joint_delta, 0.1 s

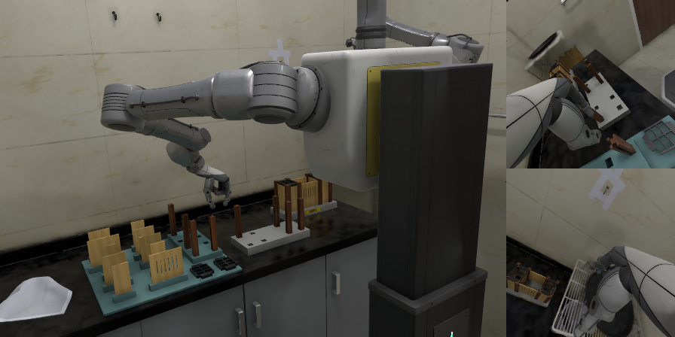R joints 58 88 -34 86 -99 77 -158, 634 -479 533, 0 0 -100, 99 -14 0, 104, tips 9 -10 133, 25 112 135, 7 113 135, -11 113 131. L joints 74 53 -91 99 113 -36 -48, 609 131 185, 0 -1 -100, 1 100 -1, 16, tips 15 -28 134, 16 -74 136, 7 -46 79, -11 -44 71. Torso joints 796. Base. Camera -608 692 647, 84 -48 -25, -51 -86 -5

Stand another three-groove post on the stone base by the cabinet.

R498500499499500497499500 L483536510514515486466501t500500500i499500500m500500500r500500500 T501 B500500500
